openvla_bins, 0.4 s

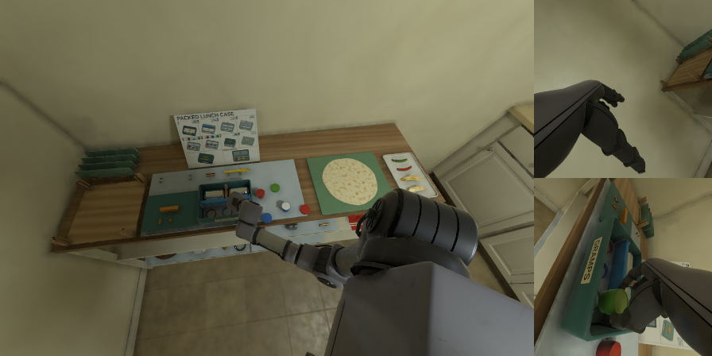R -123 122 913, 19 7 98, -94 -26 20, 25, tips 15 19 124, 23 73 125, 5 45 63, -12 42 56, -28 40 51. L -310 486 475, -60 43 68, 77 56 32, 96, tips 15 12 123, 26 -105 124, 5 -106 125, -16 -106 122, -40 -102 103. Base. Camera 953, 0 -51 -86

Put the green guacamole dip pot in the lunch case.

128 131 133 128 128 128 25 128 128 128 128 128 128 128 128 128 128 128 128 128 128 128 128 128 128 128 128 128 255 128 128 128 128 128 128 128 128 128 128 128 128 128 128 128 128 128 128
